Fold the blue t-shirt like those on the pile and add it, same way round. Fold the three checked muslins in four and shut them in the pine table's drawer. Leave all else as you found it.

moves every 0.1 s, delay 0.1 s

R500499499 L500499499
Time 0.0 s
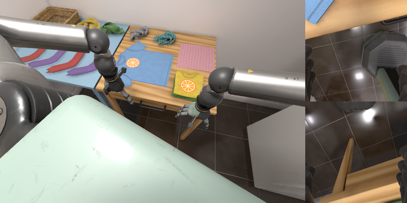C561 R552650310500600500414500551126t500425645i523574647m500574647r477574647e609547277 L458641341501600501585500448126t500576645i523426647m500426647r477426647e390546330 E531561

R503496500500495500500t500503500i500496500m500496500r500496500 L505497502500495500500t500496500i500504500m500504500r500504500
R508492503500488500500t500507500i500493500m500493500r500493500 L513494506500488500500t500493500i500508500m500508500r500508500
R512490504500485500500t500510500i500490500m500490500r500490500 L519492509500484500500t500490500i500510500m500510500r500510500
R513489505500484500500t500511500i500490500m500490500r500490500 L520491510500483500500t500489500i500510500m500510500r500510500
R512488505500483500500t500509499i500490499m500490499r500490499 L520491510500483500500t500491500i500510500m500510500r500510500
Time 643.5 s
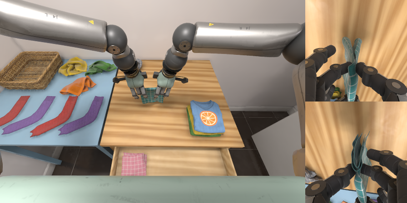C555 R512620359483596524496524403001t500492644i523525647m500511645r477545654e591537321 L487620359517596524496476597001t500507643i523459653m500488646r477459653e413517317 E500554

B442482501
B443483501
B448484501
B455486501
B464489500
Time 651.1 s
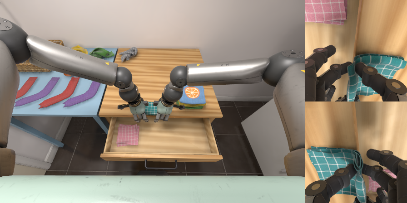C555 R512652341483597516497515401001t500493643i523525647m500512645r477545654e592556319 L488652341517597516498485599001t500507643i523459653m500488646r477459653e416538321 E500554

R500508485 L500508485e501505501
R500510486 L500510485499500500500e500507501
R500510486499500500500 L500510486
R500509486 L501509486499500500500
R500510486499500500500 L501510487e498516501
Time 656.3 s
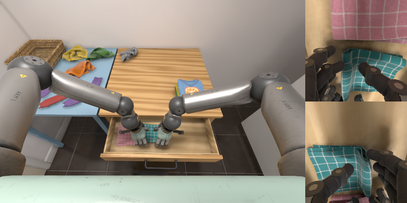C555 R512674316483598506498505400029t500487645i523525647m500534647r477545654e591572317 L488674317518598505500494600021t500513645i523459653m500475647r477459653e415560321 E500554

R501477500 L499477500m500496500
R501478501 L499477501m500496500
R502477503 L498477502m500496500
R502477503 L498477503m500496500
R502477502e503481502 L498477503m500497500
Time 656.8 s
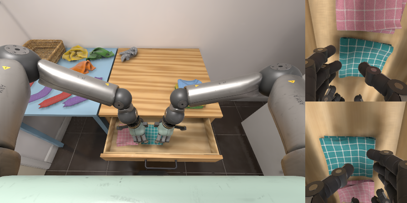C555 R513662317483598506498506400029t500487645i523525647m500534647r477545654e593565318 L488662317518598506500494600026t500513645i523459653m500469647r477459653e412552321 E500554

R502477502 L498478502
R502478503 L497478502
R504479503 L495478503m500499500
R506479504 L492479504501499501500e491482495
R507480504501499500500 L491480504e493482495
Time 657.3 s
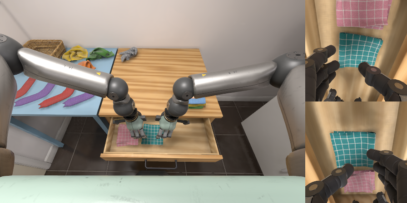C555 R514650319483598506498506400029t500487645i523525647m500534647r477545654e596556318 L486650319518598506499494600029t500513645i523459653m500466647r477459653e408544319 E500554

R507479504 L491480504
R506479504501500501500 L491479504501500500500
R506481503501500500500 L490480504
R507480504501500500500 L490480504501500500500
R506481504501500500500 L491482503
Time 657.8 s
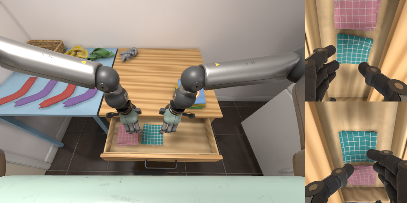C555 R518639322482598507499507400029t500487645i523525647m500534647r477545654e601549316 L481639322517598507499493600029t500513645i523459653m500466647r477459653e402535315 E500554

R504489502 L495489502
R501496500 L499496500
hold
hold
hold
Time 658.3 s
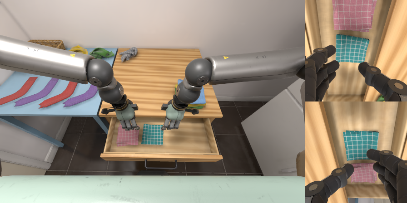C555 R520634323482598508499508400029t500487645i523525647m500534647r477545654e603545315 L478634323517598508499492600029t500513645i523459653m500466647r477459653e399532313 E500554

B506502500
B515505500
B525509500
B534512500
B542514500
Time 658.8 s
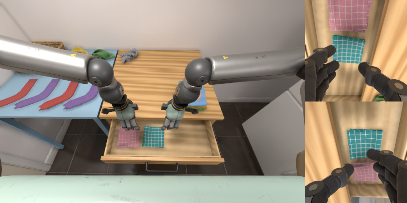C554 R520634324482598509499509400029t500487645i523525647m500534647r477545654e602546316 L478634324517598508499492600029t500513645i523459653m500466647r477459653e399533315 E500554

B547515500
B550516500
B551517501
B550518501
B547517500
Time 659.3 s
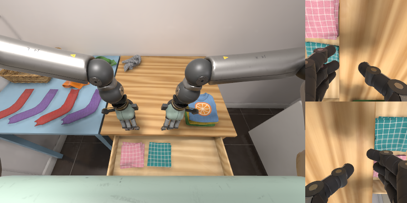C555 R520634323482598508499508400029t500487645i523525647m500534647r477545654e603545315 L478634323517598508499492600029t500513645i523459653m500466647r477459653e399532313 E500554

B544515500
B538512500
B530510500
B521507500
B511504500
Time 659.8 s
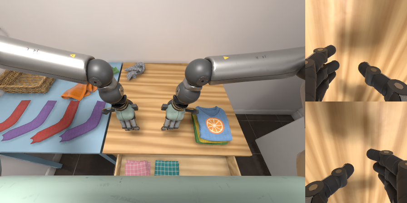C555 R520634322483598508499508400029t500487645i523525647m500534647r477545654e603545315 L479634322517598508499492600029t500513645i523459653m500466647r477459653e399532313 E500554

hold
hold
hold
hold
hold
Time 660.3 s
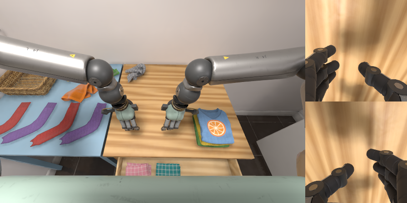C555 R520634323482598508499508400029t500487645i523525647m500534647r477545654e603545315 L478634323517598508499492600029t500513645i523459653m500466647r477459653e399532313 E500554

hold
hold
hold
R497498505500506503500t500488500i500531503m500489500r500531492 L496497500500500497500t500513500i500466493m500510500r500467493
R495498513499511505500i500571488r500555478 L492495502500500494500t500517500i500446482m500507500r500446482
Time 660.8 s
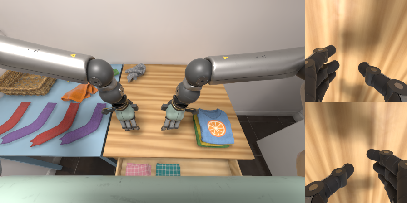C555 R520634323483598508499508400029t500487645i523525647m500534647r477545654e603545315 L478634323517598508499492600029t500513645i523459653m500466647r477459653e400532313 E500554

R493499515498513506500i500566486 L489495503499500492500m500505500
R493499514498514507500 L489495503499501492500
R493498515499514507500i500515491m500498500r500511491 L490495502500501493500i500487491r500487491
R494497514499513506500i500511492r500506495 L491494502500500493500i500490493r500490492
R494498514499513506500 L491494502499500493500
